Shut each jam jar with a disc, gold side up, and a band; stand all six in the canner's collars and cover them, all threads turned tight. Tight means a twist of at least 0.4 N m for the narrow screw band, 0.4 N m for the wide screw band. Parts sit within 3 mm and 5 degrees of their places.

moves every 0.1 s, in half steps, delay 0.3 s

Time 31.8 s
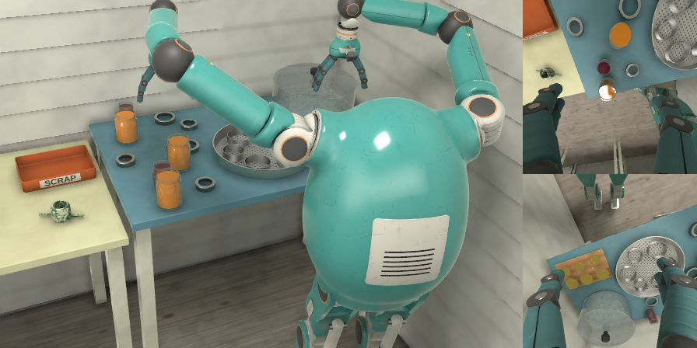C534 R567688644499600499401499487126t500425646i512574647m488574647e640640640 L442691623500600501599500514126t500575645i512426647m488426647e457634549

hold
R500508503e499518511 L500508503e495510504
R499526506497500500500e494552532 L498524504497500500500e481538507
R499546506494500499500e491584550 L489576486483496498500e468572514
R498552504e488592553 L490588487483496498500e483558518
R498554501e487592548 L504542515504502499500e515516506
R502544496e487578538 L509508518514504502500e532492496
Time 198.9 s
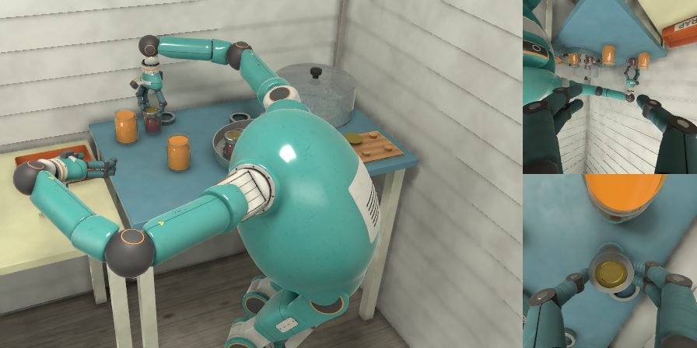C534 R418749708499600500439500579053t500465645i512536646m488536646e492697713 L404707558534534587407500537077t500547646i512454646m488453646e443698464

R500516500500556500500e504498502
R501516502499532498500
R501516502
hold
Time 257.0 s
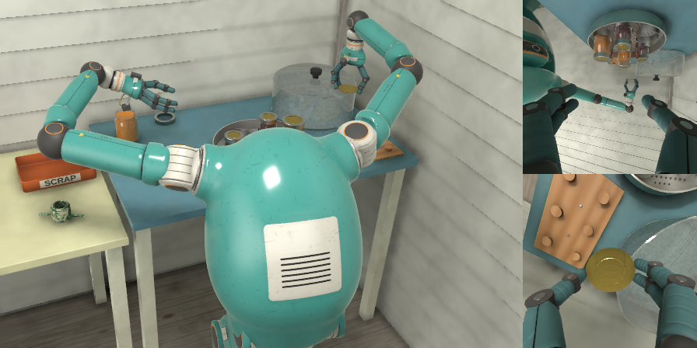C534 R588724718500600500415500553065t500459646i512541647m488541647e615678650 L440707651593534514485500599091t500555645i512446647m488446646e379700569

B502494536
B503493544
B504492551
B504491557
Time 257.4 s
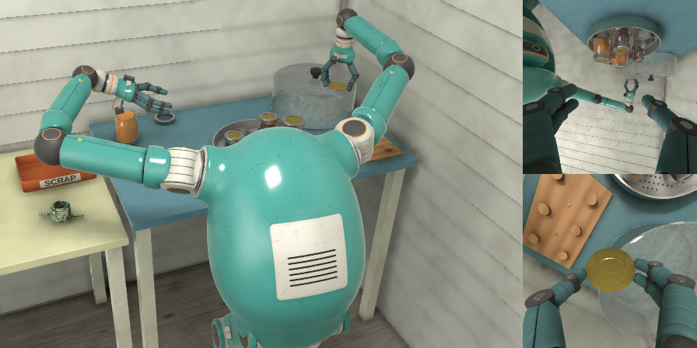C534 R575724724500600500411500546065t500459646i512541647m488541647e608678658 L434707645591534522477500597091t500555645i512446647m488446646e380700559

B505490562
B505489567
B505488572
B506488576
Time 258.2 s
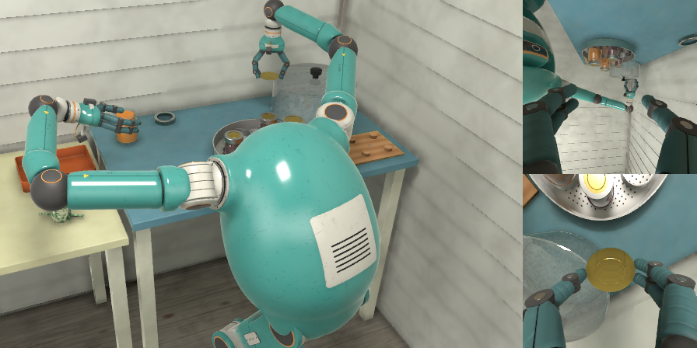C534 R509724739500600500400500507065t500459646i512541647m488541647e566678692 L411707611575534556440500580091t500555645i512446647m488446646e395700510

B506487581
B506487579
B506488577
B506488573
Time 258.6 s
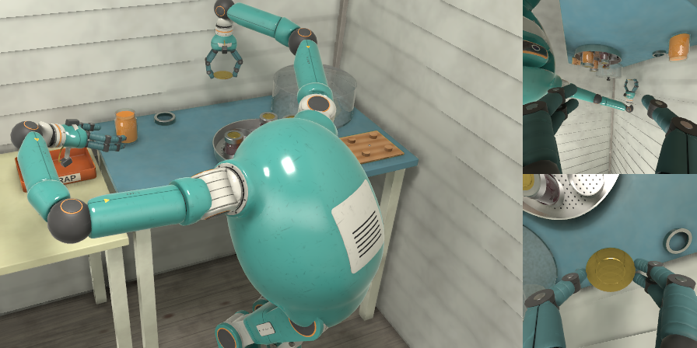C534 R468724734500600500402500482065t500459646i512541647m488541647e534678702 L404707586559534573422500563091t500555645i512446647m488446646e414700484

B505489568
B505490564
B505490559
B504491553
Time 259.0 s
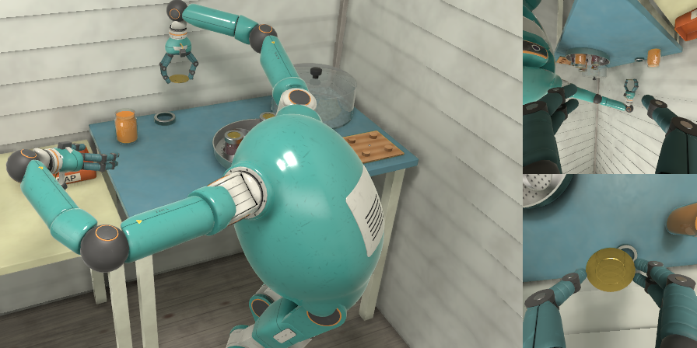C534 R432724721500600500408500460065t500459646i512541647m488541647e504678705 L403707562541534585410500544091t500555645i512446647m488446646e436700465

R500500500 B503493546
B502494538
B502495531
B502496523
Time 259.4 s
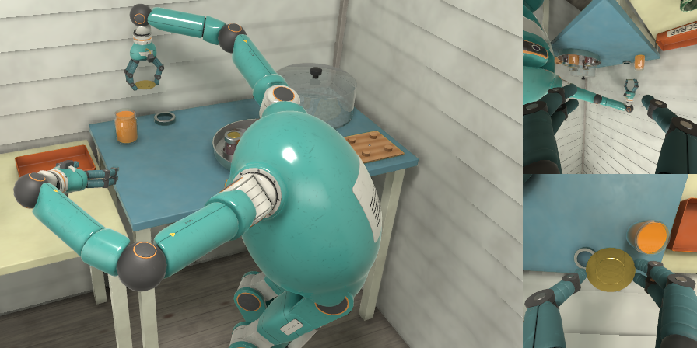C534 R408724707500600500416500446065t500459646i512541647m488541647e481678703 L406707545526534590404500528091t500555645i512446647m488446646e454700455

B501497515
B500499507
hold
hold
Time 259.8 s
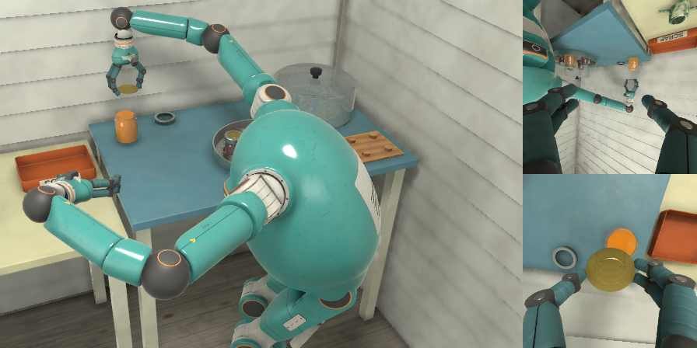C534 R398724699500600500420500440065t500459646i512541647m488541647e472678701 L408707538520534592402500521091t500555645i512446647m488446646e463700451

hold
hold
hold
hold
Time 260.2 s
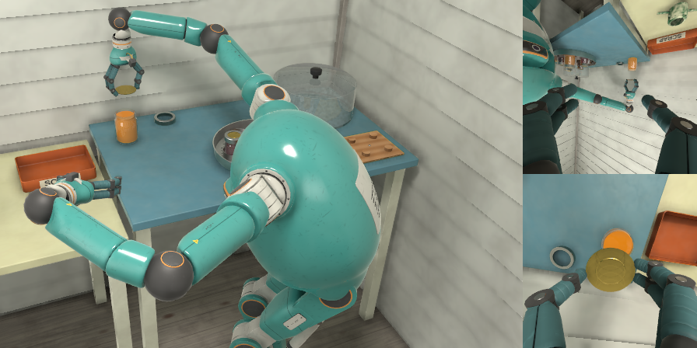C534 R398724699500600500421500439065t500459646i512541647m488541647e471678701 L408707537519534592402500521091t500555645i512446647m488446646e463700451

R499512493
R498528484
R498542474
R497552470
R497552477
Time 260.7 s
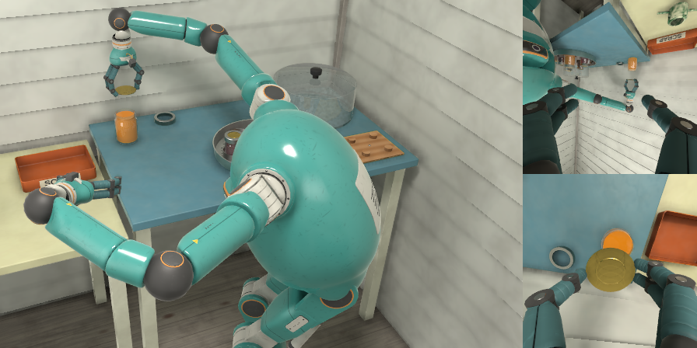C534 R398726698500600500421500439065t500459646i512541647m488541647e471679701 L409707537519534592402500521091t500555645i512446647m488446646e463700451

R500546487
R501534494
R499526498
R498516501
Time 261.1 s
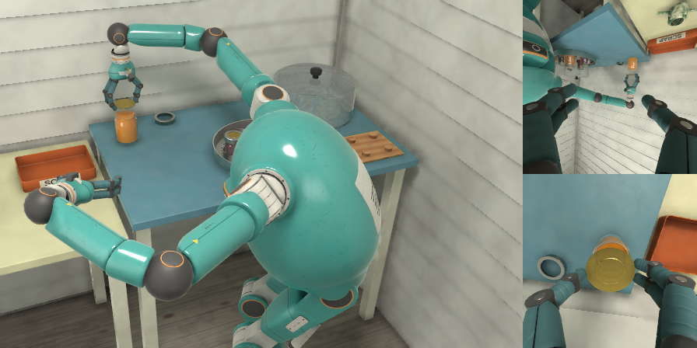C534 R397737692500600500421500439065t500459646i512541647m488541647e471683702 L408707537519534592402500521091t500555645i512446647m488446646e463700451

R500510500
R500506500
hold
hold
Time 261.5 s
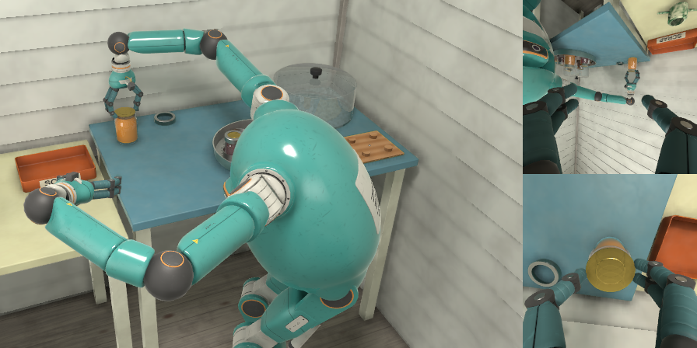C534 R397742692500600500421500439065t500459646i512541647m488541647e471684703 L408707537519534592402500521091t500555645i512446647m488446646e463700451

R500500500t500501500m500499500
R500498500i500499500
Rt500499500i500501500m500501500
R500494500t500498500i500502500m500502500
R500480500t500496500i500504500m500504500
R504462505500498500500t500495500i500505500m500505500
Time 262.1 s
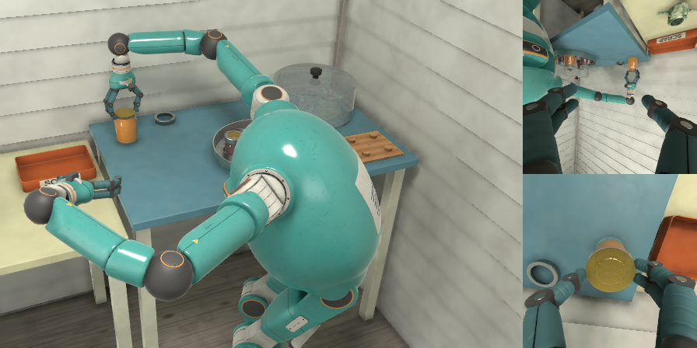C534 R397742692500600500421500439065t500459646i512541647m488541647e471684703 L408707537519534592402500521091t500555645i512446647m488446646e463700451

R520454525500494500500t500490500i500510500m500510500e521480507
R539458551500488500500t500491500i500508500e540480519
R560482578500482500500
R572510596500480500500
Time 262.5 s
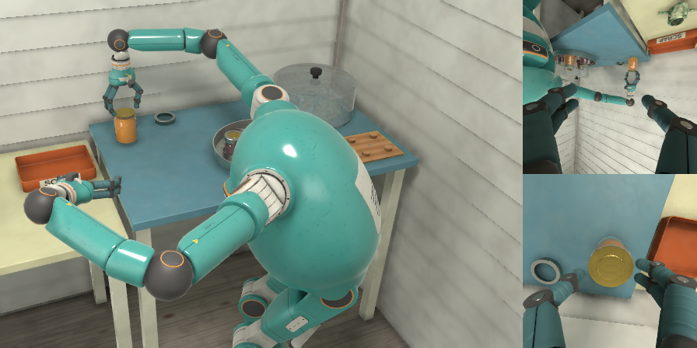C534 R398736693500600500421500438074t500454646i512546647m488545647e473682703 L408707537519534592402500521091t500555645i512446647m488446646e463700451

R573540598500478500500
R564560587500478500500
R545572561502478499500
R525576536502480499500
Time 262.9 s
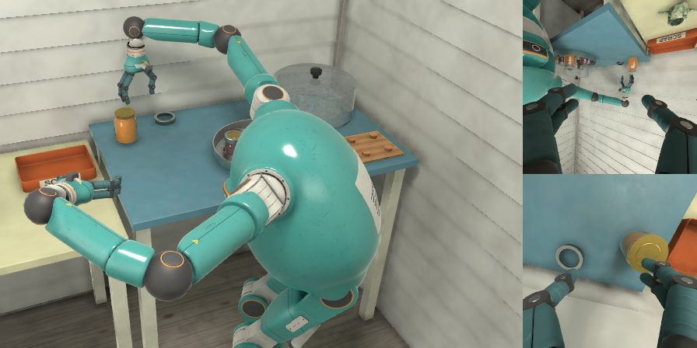C534 R412734711500600500430500428088t500447646i512552647m488552647e488683711 L409707537519534592402500521091t500555645i512446647m488446646e463700451

R512564519500484500500
R505542506500488500500
R502522499500494500500
R499508498
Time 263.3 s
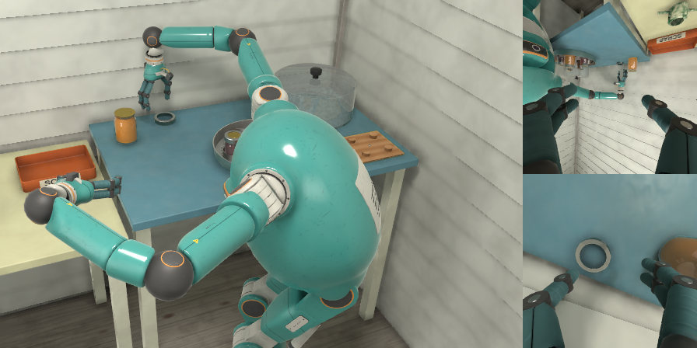C534 R421750723500600500443500418089t500446646i512552647m488552647e495686714 L408707537519534592402500521091t500555645i512446647m488446646e463700451

hold
hold
R510506513
R518516524
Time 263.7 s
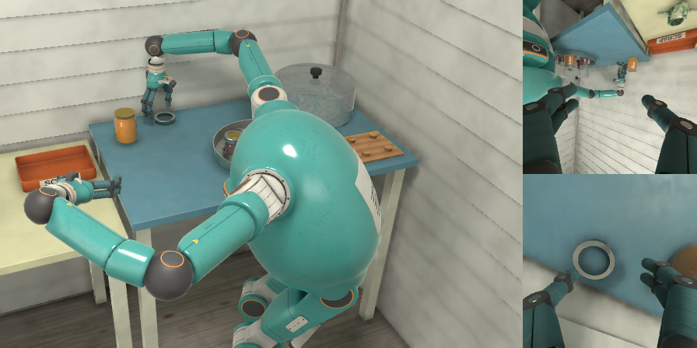C534 R421754723500600500446500416089t500446646i512552647m488552647e494687714 L409707537519534592402500521091t500555645i512446647m488446646e463700451

R521530527
R520538525
R511534514
R504528505
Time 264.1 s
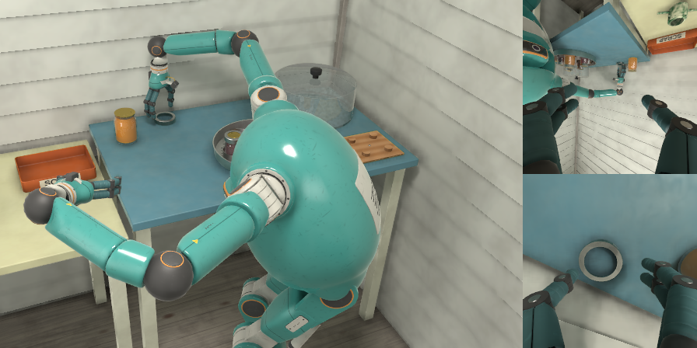C534 R424758727500600500446500416089t500446646i512552647m488552647e497688715 L409707537519534592402500521091t500555645i512446647m488446646e463700451

R500520500
R499512498
R499506498
hold
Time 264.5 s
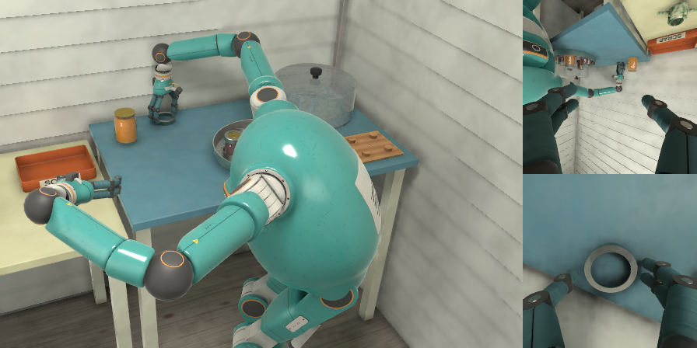C534 R426764729500600500446500416089t500446646i512552647m488552647e497689715 L408707537519534592402500521091t500555645i512446647m488446646e463700451

hold
Rt500506500i500496500m500496500
R503500500t500514500i500489500m500488500
R503502500t500512500i500489500
Ri500490500m500490500
Rt500495500i500499500m500499500
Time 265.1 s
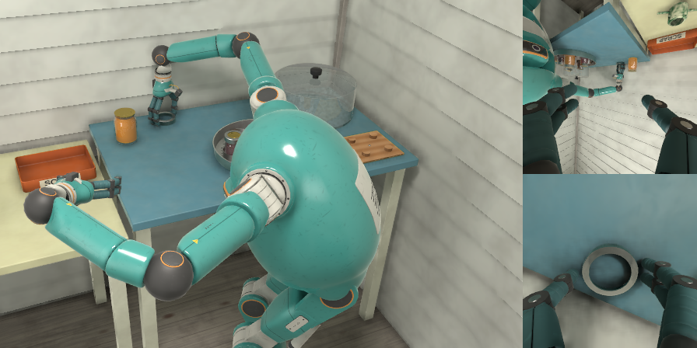C534 R425765729500600500446500416084t500449646i512551647m488550647e497689715 L409707537519534592402500521091t500555645i512446647m488446646e463700451

Rt500502500i500496500m500496500
Rt500509499i500493499m500493499
Rt500512499m500492499
Rt500515499i500489499m500489499
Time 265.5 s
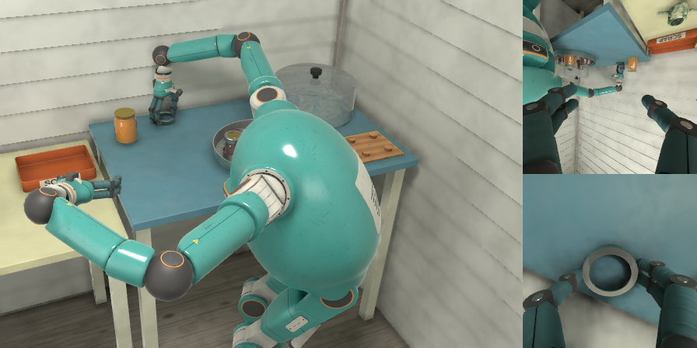C534 R426765729500600500446500416074t500453646i512544647m488544647e497689715 L409707537519534592402500521091t500555645i512446647m488446646e463700451

Rm500488499
Ri500488499
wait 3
R500482500
R500460500
R499436498
R495418494e502480496
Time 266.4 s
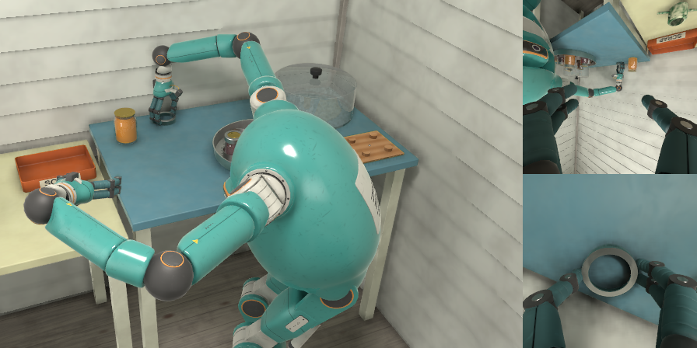C534 R426765729500600500446500416071t500455646i512543646m488542646e497689715 L408707537519534592402500521091t500555645i512446647m488446646e463700451

R481402479e488478491
R464396460500494500500e469478486
R445414439500472500500
R429438421502450499500
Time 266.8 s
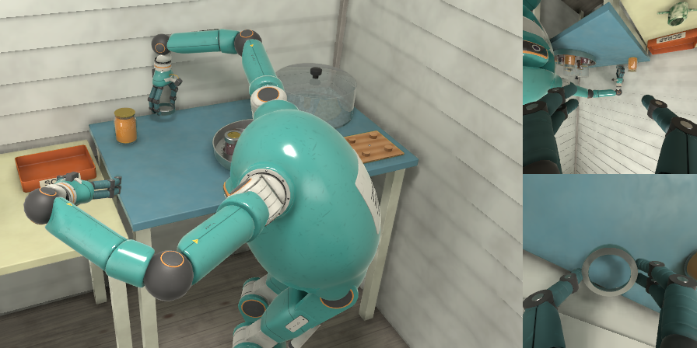C534 R425749728500600500446500416071t500455646i512543646m488542646e498685715 L409707537519534592402500521091t500555645i512446647m488446646e463700451

R420462413502432499500
R419474411500418500500
R429484421500414500500
R443488436500418500500
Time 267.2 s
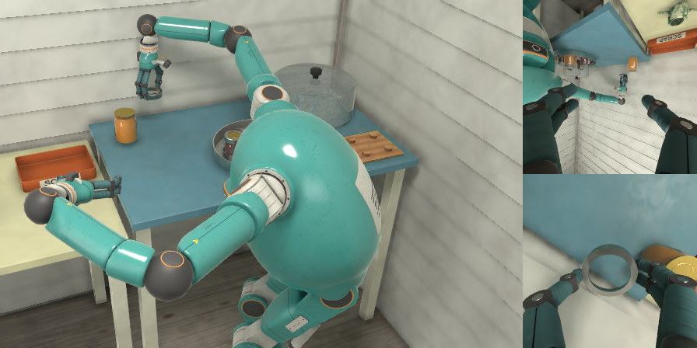C534 R411732713500600500470500405071t500455646i512543646m488542646e483682709 L409707537519534592402500521091t500555645i512446647m488446646e463700451

R459492453500434500500e458496469
R474494470501454502500e474494480
R486496485501476502500e487498490
Re498498497
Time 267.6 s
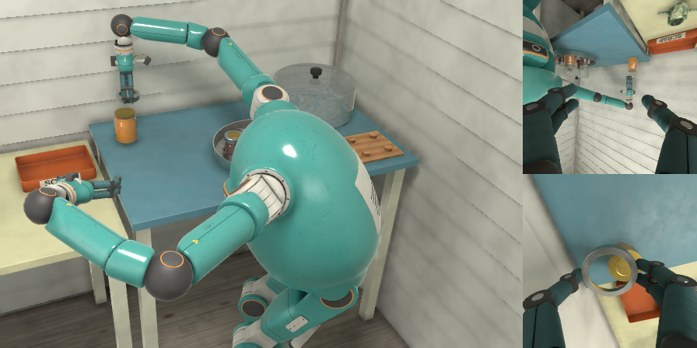C534 R397729697501600500532500405071t500455646i512543646m488542646e469682700 L408707537519534592402500521091t500555645i512446647m488446646e463700451

R500500500
hold
R502502499
R507514492
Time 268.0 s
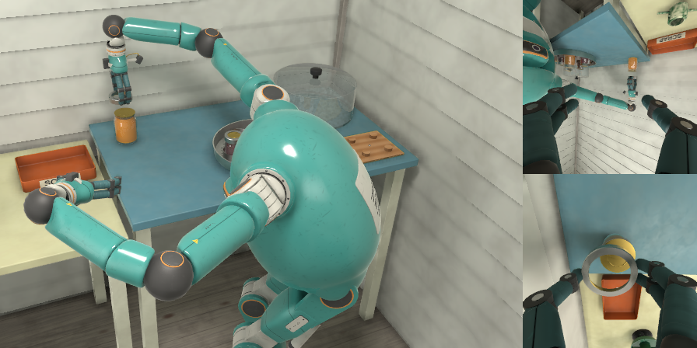C534 R394728694500600501546500411071t500455646i512543646m488542646e468681699 L408707537519534592402500521091t500555645i512446647m488446646e463700451

R510528487
R512540486
R510546487497500500500
R507540492
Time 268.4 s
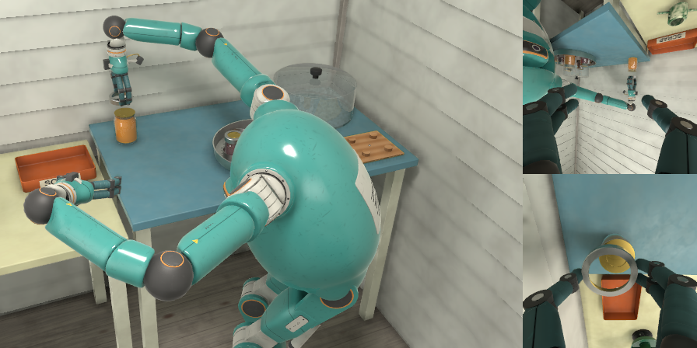C534 R395731693500600501546501411071t500455646i512543646m488542646e469682700 L408707537519534592402500521091t500555645i512446647m488446646e463700451

R503530498
R500520500
R500514500
hold
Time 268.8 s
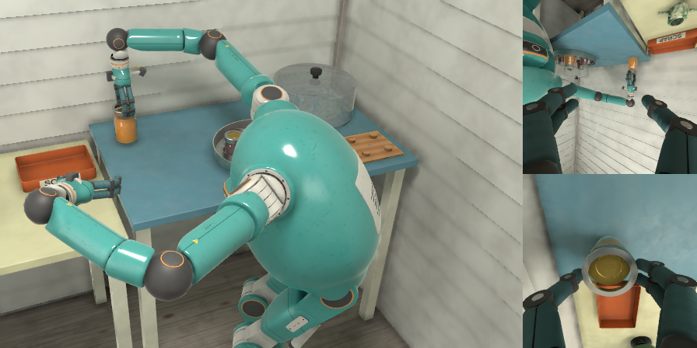C534 R397739691500600500546500411071t500455646i512543646m488542646e470685702 L408707537519534592402500521091t500555645i512446647m488446646e463700451

hold
R500506500502508499500
R500510500502516499500
R500512500500528500500
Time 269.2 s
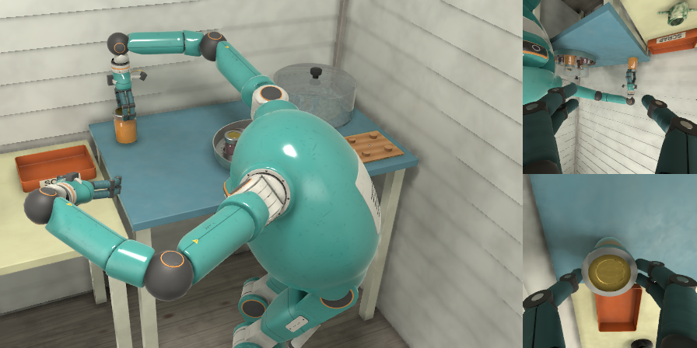C534 R397741691500600500546500411070t500455646i512543646m488542646e471686703 L409707537519534592402500521091t500555645i512446647m488446646e463700451

R500512500499542498500
R500512500499568498500e499496498
R498512501499590498500e500492497
R500512503499602498500
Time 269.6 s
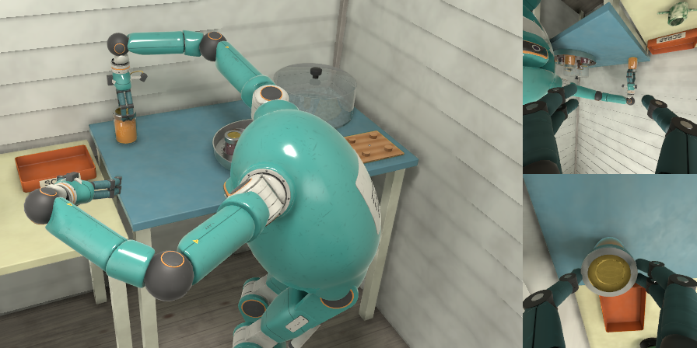C534 R397742691499600500531500405070t500454646i512542646m488542646e470686703 L409707537519534592402500521091t500555645i512446647m488446646e463700451

R501512502499604498500
R501512502499604498500
R501512502499604498500e499494498
R501512502499604498500
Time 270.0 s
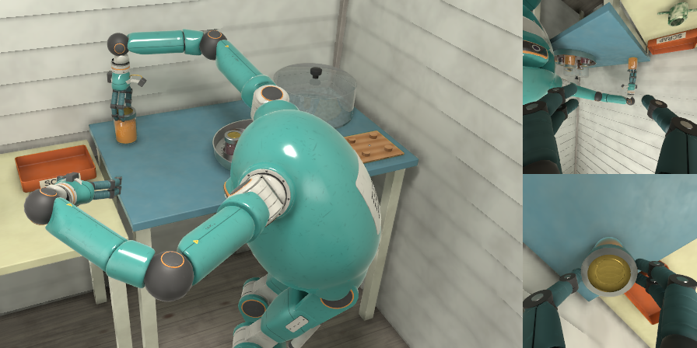C534 R397742691499600500465499406070t500454646i512542646m488542646e471684702 L409707537519534592402500521091t500555645i512446647m488446646e463700451

R501512502499604498500
R501512502499604498500
R501512502499602498500
R501512502500604500500e502492499
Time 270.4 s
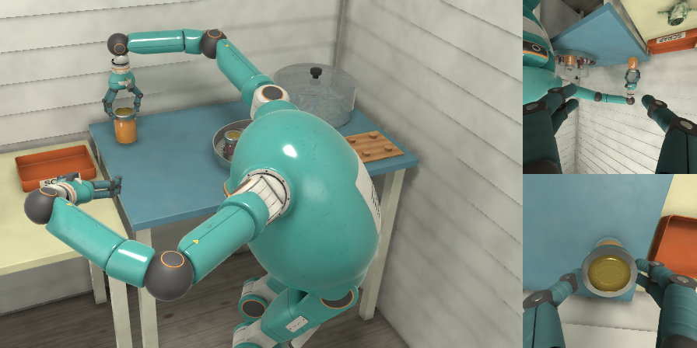C534 R397742691499600500409499458070t500454645i512542646m488542646e471683702 L409707537519534592402500521091t500555645i512446647m488446646e463700451

R501514502500604500500
R503514500499604498500
R503512500499604498500
R500512500500600500500
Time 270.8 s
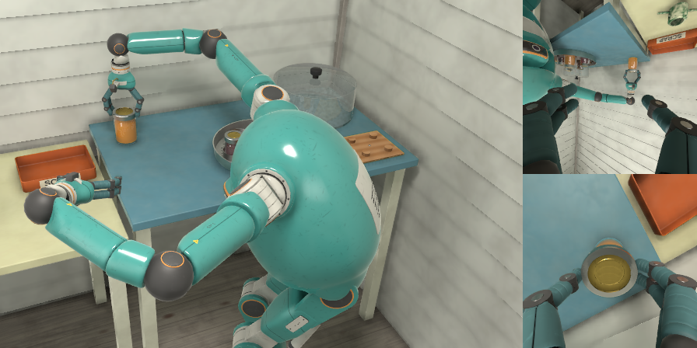C534 R397742691499600500406499533070t500454645i512542646m488542646e471682702 L409707537519534592402500521091t500555645i512446647m488446646e463700451

R500512500500594500500e502494499
R502512499499576498500e500492497
R500512500499556498500
R500512500500530497500
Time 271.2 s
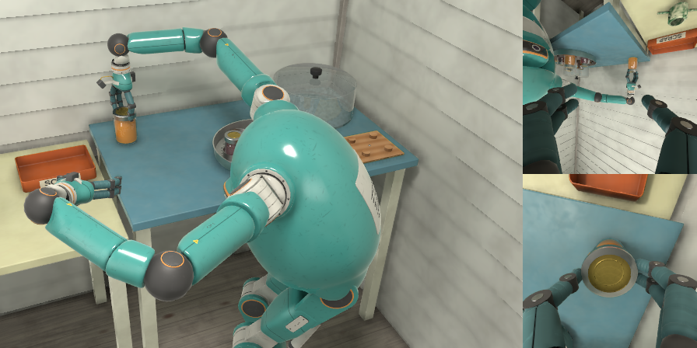C534 R397742691499600500454500589070t500455645i512542646m488542646e471681702 L409707537519534592402500521091t500555645i512446647m488446646e463700451

R500512500502510499500
hold
hold
R502494499499498498500
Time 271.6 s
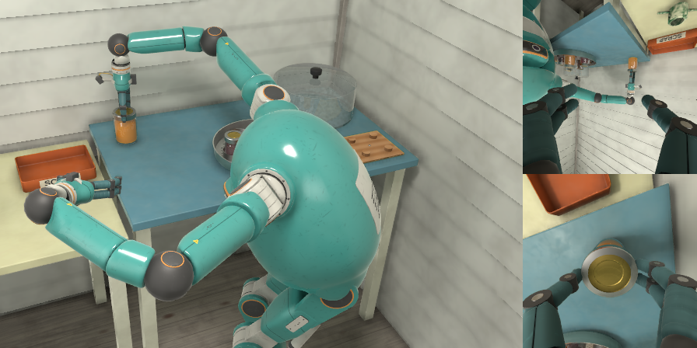C534 R397742691500600500487500599070t500455645i512543646m488542646e471681701 L409707537519534592402500521091t500555645i512446647m488446646e463700451

R502476496499492498500
R505454481500464500500
R512442460501432502500
R516442445501410502500e502478493
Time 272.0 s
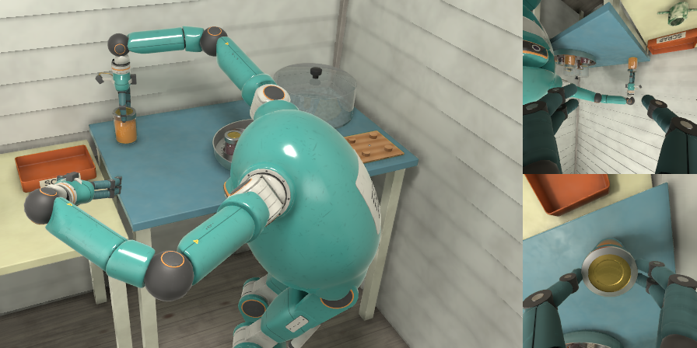C534 R397741691500600500485500599071t500454646i512542646m488542646e471680701 L408707537519534592402500521091t500555645i512446647m488446646e463700451

R518452438502400499500e501480492
R520460431502396499500e495486491
R521466428500394500500e495488491
R521470428499396498500e490488487
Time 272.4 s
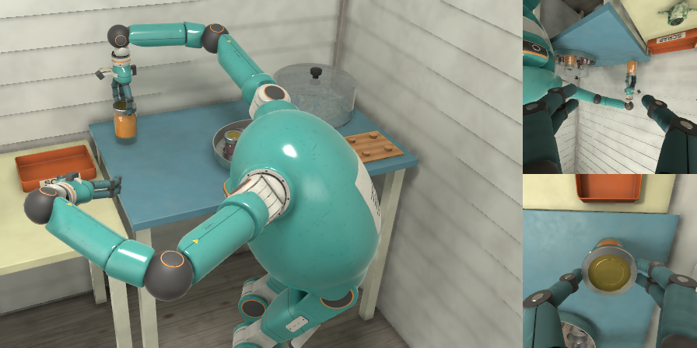C534 R399730682499600500436499577071t500454646i512542646m488542646e472676700 L409707537519534592402500521091t500555645i512446647m488446646e463700451

R521470428499396498500e489488486
R521472428500394500500e485490484
R522472427500394500500e485492484
R521472426502394499500e481490479
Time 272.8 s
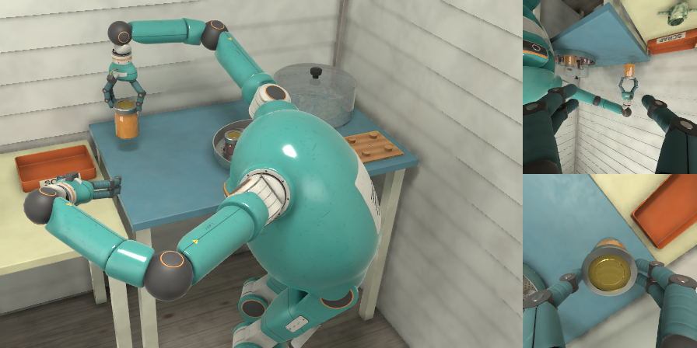C534 R404723666500600500400500508071t500454646i512542646m488542646e470674698 L409707537519534592402500521091t500555645i512446647m488446646e463700451

R519474427502396499500e478490474
R521474428500396500500e478492474
R522474427500394500500e476492473 L500500503
R522472427500394500500e473492468 L503502518
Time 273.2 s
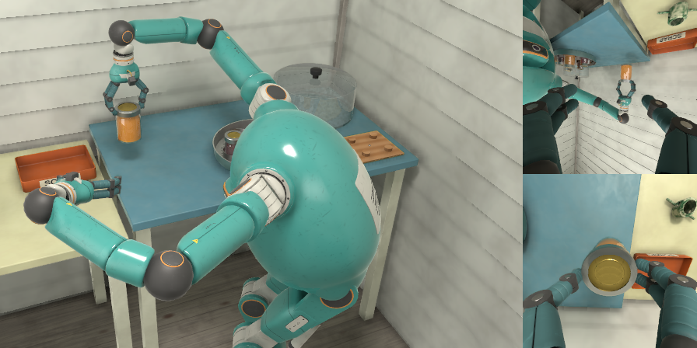C534 R408717650500600500425500434071t500454646i512542646m488542646e466672693 L409707537519534592402500521091t500555645i512446647m488446646e463700451

R521474428500396497500e472492464 L508508537
R519474427500396497500e471492459 L511514563
R519472427500394500500e471490456 L512518584
R521474428500394500500e471494456 L517522603
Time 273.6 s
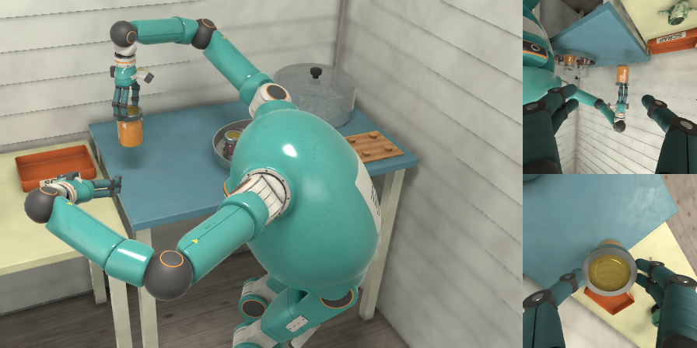C534 R413711633500600500496500400071t500454646i512542646m488542646e460670686 L409708540519534592402500521091t500555645i512446647m488446646e462701452

R521474428500396500500e476486453 L521522618500498500500
R519476430500396500500e482480451 L521524625
R520474434500400500500e486476450 L521524625
R517480447500424500500e494474459 L520524621
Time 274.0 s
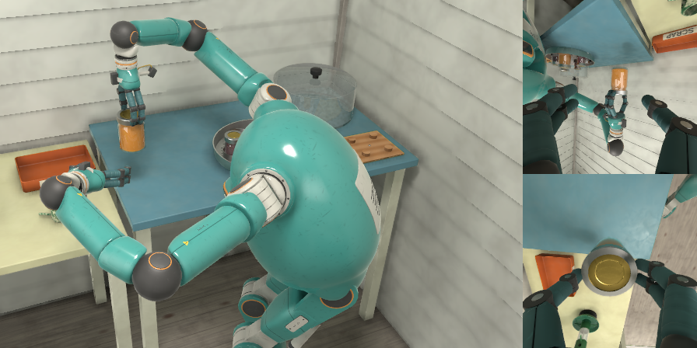C534 R417706617500600500569500428071t500454646i512542646m488542646e454668676 L412712560520534592402500521091t500555645i512446647m488446646e453706457

R511484461500452500500e498480471 L518522612
R505492481500478500500 L514518590
R502498496500494500500 L509514564
L505508542
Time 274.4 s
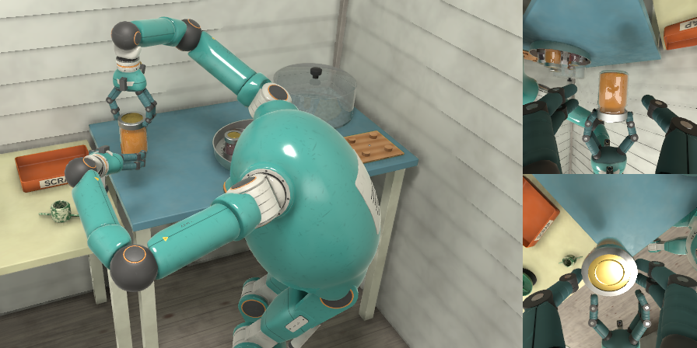C534 R420701604500600500599500484071t500454646i512542646m488542646e452663667 L417717587520534592402500521091t500555645i512446647m488446646e440710471

L504506525
L501502512500498500500
hold
L500500500
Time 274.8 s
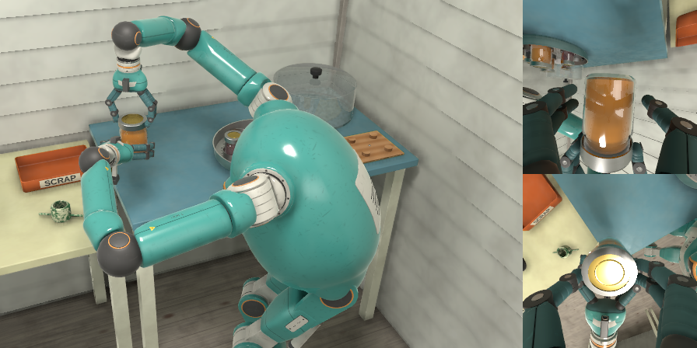C534 R421700603500600500600500490071t500454646i512542646m488542646e452663667 L419719601519534592402500521091t500555645i512446647m488446646e435711478

hold
Lt500494500i500504500m500505500
L501500502t500487500i500512500m500513500
Lm500513500
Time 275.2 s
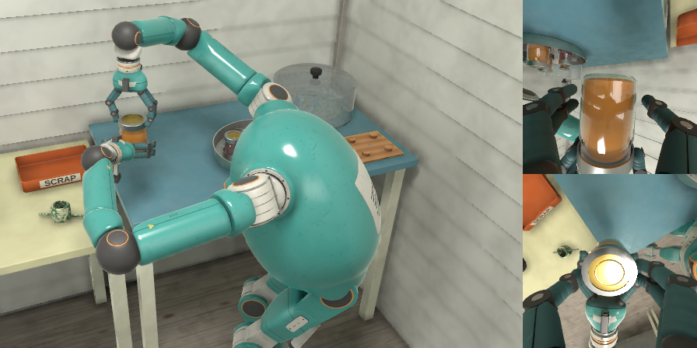C534 R421700603500600500600500490071t500454646i512542646m488542646e452663667 L419720601519534592402500520091t500555645i512446647m488446646e434710478

L501500502i500512500m500513500
Lt500504500i500501500m500501500
Lt500494500i500509499m500509499
Lt500477497i500519498m500519498
